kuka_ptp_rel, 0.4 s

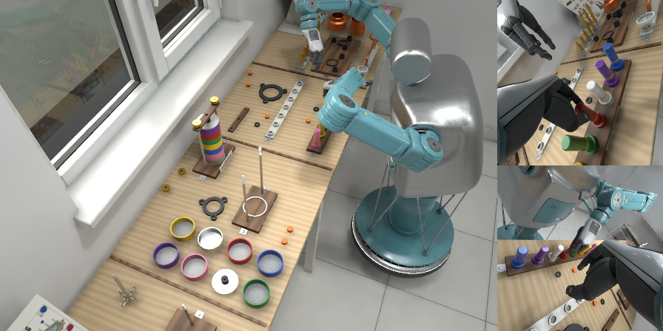R joints 134 57 -96 93 140 -91 -68, 490 -242 183, 0 0 -100, -35 94 0, 25, tips 15 19 124, 15 74 125, 7 44 74. L joints 138 5 -101 119 74 -53 75, 412 -113 90, 1 -2 -100, -64 77 -2, 5, tips 15 -34 122, 15 -63 125, 6 -45 63. Torso joints 111. Base. Camera 467 1139 1177, 15 -63 -76, -98 -17 -5

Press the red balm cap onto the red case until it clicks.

R: PTP_REL {A1 0.10, A2 0.03, A3 0.04, A4 0.17, A5 0.01, A6 0.04, A7 0.16}
R: GRIP(24.8)
L: PTP_REL {A1 0.08, A2 0.07, A3 0.06, A4 0.18, A5 -0.03, A6 -0.05, A7 0.12}
L: GRIP(0.0)
